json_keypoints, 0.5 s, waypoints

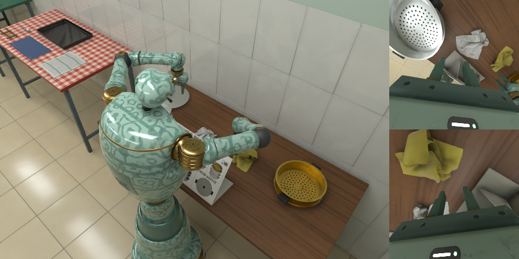R 470 -171 145, -1 5 -100, -78 -62 -2, 41. L 434 236 375, -1 0 -100, 50 -86 -1, 41. Base. Camera -492 -755 1462, 51 47 -72, 68 -74 -1
{"right": {"points": [471.6, -177.3, 264.7, 493.9, -151.9, 145.6, 446.2, -189.9, 144.2]}, "left": {"points": [435.3, 236.0, 495.1, 449.0, 209.4, 374.9, 418.1, 262.4, 375.3]}, "base": [0.0, 0.0, 0.000]}

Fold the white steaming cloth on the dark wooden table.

{"right": {"points": [441.9, -29.7, 243.1, 451.9, 3.8, 124.4, 432.6, -54.0, 122.1]}, "left": {"points": [435.1, 236.2, 495.2, 448.8, 209.5, 375.1, 417.9, 262.5, 375.4]}, "base": [-0.1, 0.1, 0.000]}
